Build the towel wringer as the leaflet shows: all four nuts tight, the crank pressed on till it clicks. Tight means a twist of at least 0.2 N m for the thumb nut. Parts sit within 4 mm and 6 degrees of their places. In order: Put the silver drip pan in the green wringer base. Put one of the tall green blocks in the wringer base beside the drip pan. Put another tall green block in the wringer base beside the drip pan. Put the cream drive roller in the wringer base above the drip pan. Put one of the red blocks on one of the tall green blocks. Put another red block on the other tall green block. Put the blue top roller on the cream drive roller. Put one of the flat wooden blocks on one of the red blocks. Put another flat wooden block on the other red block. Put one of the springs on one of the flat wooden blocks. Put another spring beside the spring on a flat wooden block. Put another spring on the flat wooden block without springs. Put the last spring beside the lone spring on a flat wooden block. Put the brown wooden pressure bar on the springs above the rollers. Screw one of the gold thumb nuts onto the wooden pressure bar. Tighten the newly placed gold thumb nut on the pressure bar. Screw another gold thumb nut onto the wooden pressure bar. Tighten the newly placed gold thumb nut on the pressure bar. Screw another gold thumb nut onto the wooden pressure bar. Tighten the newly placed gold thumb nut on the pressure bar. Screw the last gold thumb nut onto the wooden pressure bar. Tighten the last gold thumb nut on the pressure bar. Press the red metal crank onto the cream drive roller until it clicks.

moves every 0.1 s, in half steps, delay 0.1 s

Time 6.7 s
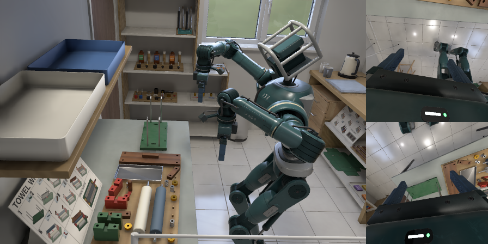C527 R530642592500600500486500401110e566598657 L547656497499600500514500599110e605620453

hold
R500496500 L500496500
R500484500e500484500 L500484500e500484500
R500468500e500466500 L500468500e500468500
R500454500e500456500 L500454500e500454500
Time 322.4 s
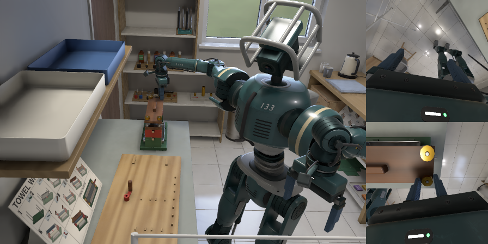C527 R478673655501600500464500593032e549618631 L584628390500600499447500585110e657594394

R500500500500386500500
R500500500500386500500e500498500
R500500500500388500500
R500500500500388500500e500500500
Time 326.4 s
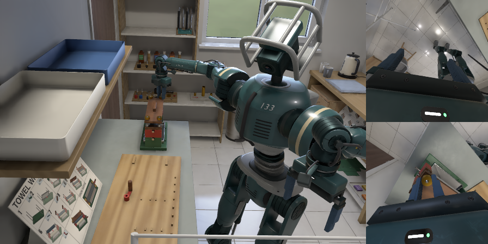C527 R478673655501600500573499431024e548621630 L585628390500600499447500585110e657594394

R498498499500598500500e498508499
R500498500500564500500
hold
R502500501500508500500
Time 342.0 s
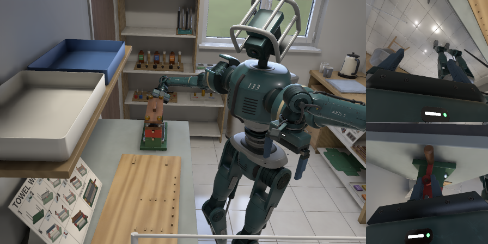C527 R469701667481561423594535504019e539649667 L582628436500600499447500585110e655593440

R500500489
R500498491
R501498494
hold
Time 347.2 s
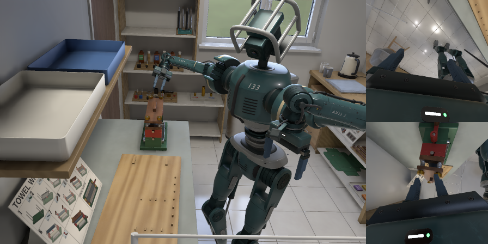C527 R471665669481561423594535504034e547635674 L582628436500600499447500585110e655593440

hold
hold
hold
hold
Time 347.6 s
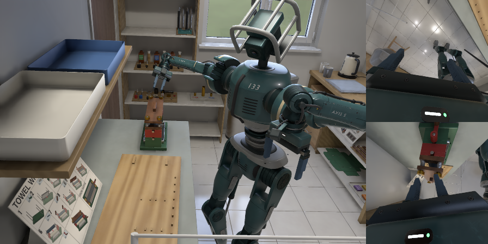C527 R471665669481561423594535504034e547635674 L582628436500600499447500585110e655593440

done
